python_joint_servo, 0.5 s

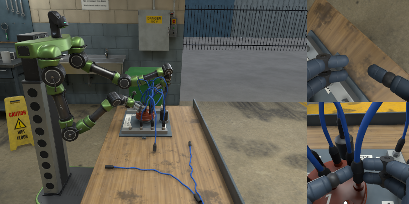R joints -16 1 129 -147 67 -101, 596 -37 139, 91 9 -42, 11 -99 4, 11, tips 0 -14 130, 12 14 128, -12 14 130. L joints 3 57 55 155 107 16, 679 311 123, -53 5 -84, 70 59 -41, 26, tips 0 22 130, 12 -21 130, -12 -21 130. Torso joints 494. Base. Camera 672 -1486 750, -1 93 -36, 100 2 1
right.servo_j([-0.285, 0.025, 2.253, -2.566, 1.177, -1.771])
right.gripper.move(0.011)
right.move_thumb(0.000, -0.014, 0.130)
right.move_index(0.012, 0.014, 0.128)
right.move_middle(-0.012, 0.014, 0.130)
left.servo_j([0.057, 1.003, 0.962, 2.698, 1.864, 0.282])
left.gripper.move(0.026)
left.move_thumb(0.000, 0.022, 0.130)
left.move_index(0.012, -0.021, 0.130)
left.move_middle(-0.012, -0.021, 0.130)
torso.move(0.494)
base.move(0.000, 0.000, 0.000)

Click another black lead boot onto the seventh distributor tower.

right.servo_j([-0.286, 0.013, 2.244, -2.562, 1.160, -1.783])
right.gripper.move(0.000)
right.move_thumb(0.000, 0.003, 0.119)
right.move_index(0.012, 0.002, 0.121)
right.move_middle(-0.012, -0.004, 0.116)
left.move_index(0.012, -0.021, 0.131)
left.move_middle(-0.012, -0.020, 0.130)
